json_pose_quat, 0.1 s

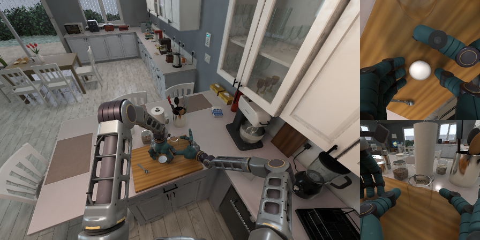R 870 44 100, 66 72 -21, 73 -68 0, 116, tips 0 -73 232, 37 164 207, 0 71 234, -37 164 207. L 734 160 69, 0 1 -100, -53 -85 -1, 86, tips 0 58 232, 37 -56 235, 0 -56 235, -37 -56 235. Camera 63 1 1116, 73 1 -68, 2 -100 0
{"right": {"position": [0.870, 0.044, 0.100], "rotation": [0.250, -0.714, -0.312, -0.575], "gripper": 0.116, "thumb": [0.000, -0.073, 0.232], "index": [0.037, 0.164, 0.207], "middle": [0.000, 0.071, 0.234], "ring": [-0.037, 0.164, 0.207]}, "left": {"position": [0.734, 0.160, 0.069], "rotation": [0.003, -0.962, 0.274, 0.000], "gripper": 0.086, "thumb": [0.000, 0.058, 0.232], "index": [0.037, -0.056, 0.235], "middle": [0.000, -0.056, 0.235], "ring": [-0.037, -0.056, 0.235]}}

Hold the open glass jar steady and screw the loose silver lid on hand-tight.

{"right": {"position": [0.870, 0.044, 0.099]}, "left": {"position": [0.734, 0.160, 0.065], "gripper": 0.085, "middle": [0.000, -0.055, 0.235]}}
